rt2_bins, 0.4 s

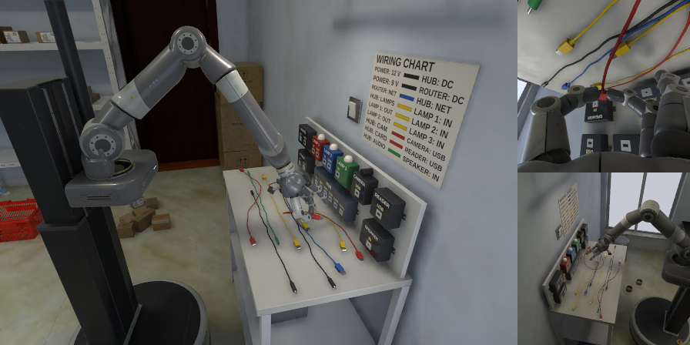R 723 -46 87, 48 -22 -85, 46 89 3, 9, tips 0 -18 159, 30 95 177, 0 14 160, -30 94 176. Camera 507 -860 671, 4 89 -45, 100 -4 -1

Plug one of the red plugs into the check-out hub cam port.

0 135 175 127 127 127 183 255 128 128 128 128 128 128 128 128 128 128 128 128
